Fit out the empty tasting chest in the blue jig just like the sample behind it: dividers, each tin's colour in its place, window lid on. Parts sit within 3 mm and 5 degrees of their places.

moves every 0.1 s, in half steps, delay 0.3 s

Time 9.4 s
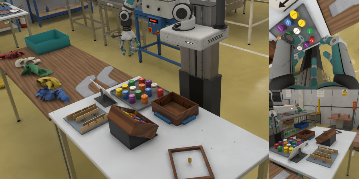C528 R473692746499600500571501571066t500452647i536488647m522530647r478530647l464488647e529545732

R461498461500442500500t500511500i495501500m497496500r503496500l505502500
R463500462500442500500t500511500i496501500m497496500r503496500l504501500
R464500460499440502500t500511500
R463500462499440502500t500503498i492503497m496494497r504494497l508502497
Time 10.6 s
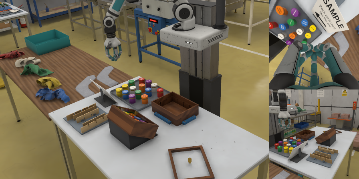C528 R448692720499600500448500586009t500484643i509496642m506509642r494509642l491496642e514552722

R503498502499500502500
hold
R502498501r499501501
hold
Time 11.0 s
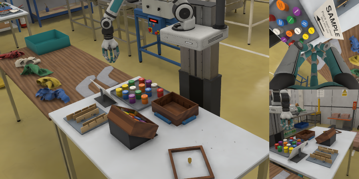C528 R445693717499600500436500577019t500481646i516495646m510513645r490513645l484495645e513553720

hold
R503496502
R505496503
hold
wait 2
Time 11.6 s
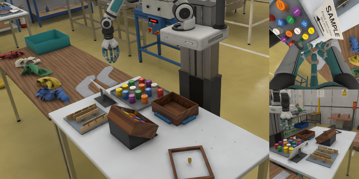C528 R445693718499600500436500577022t500480647i519494646m511515646r489516647l482494646e513553720

R485500486500476500500
R472504470500452500500
R464508463500440500500
R464508463500440500500
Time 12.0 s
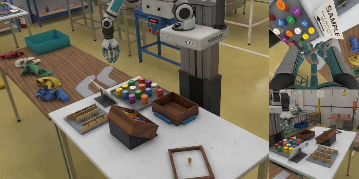C528 R446693718499600499434500576022t500480647i519494646m511515646r489516647l482494646e513553721

R464506463502442501500
R464506463502442501500
R464506463500440500500
R464508463500440500500
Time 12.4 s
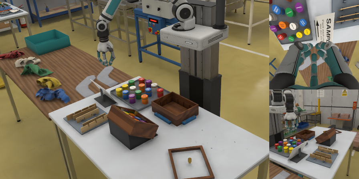C528 R437694709499600500409500541022t500480647i519494646m511515646r489516647l482494646e508557717

R464508463500442500500
R465508461500442500500
R465510461499442502500
R464514463499440502500
